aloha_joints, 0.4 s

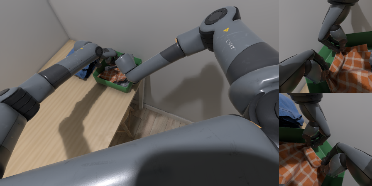R joints 75 38 -111 95 27 -64 120, 601 -74 52, 8 -6 -100, 97 -24 9, 0, tips 17 36 124, 24 49 125, 6 52 124, -13 48 121. L joints 53 26 -62 65 77 -40 -27, 659 1 47, 6 -5 -100, -44 89 -7, 0, tips 17 -45 120, 24 -57 124, 6 -55 123, -13 -52 121. Torso joints 711. Base. Camera 112 -17 666, 44 -12 -89, -26 -96 0
[0.931, 0.457, -1.089, 1.142, 1.342, -0.694, -0.472, 0.00, 0.017, -0.045, 0.120, 0.024, -0.057, 0.124, 0.006, -0.055, 0.123, -0.013, -0.052, 0.121, 1.306, 0.666, -1.936, 1.662, 0.478, -1.118, 2.101, 0.00, 0.017, 0.036, 0.124, 0.024, 0.049, 0.125, 0.006, 0.052, 0.124, -0.013, 0.048, 0.121, 0.711, 0.000, 0.000, 0.000]

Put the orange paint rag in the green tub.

[0.916, 0.500, -1.105, 1.199, 1.349, -0.633, -0.472, 0.23, 0.017, -0.026, 0.123, 0.025, -0.067, 0.125, 0.006, -0.067, 0.125, -0.014, -0.065, 0.121, 1.331, 0.655, -1.975, 1.682, 0.447, -1.159, 2.139, 0.20, 0.017, 0.028, 0.123, 0.025, 0.066, 0.125, 0.006, 0.066, 0.124, -0.014, 0.064, 0.121, 0.709, 0.000, 0.000, 0.000]
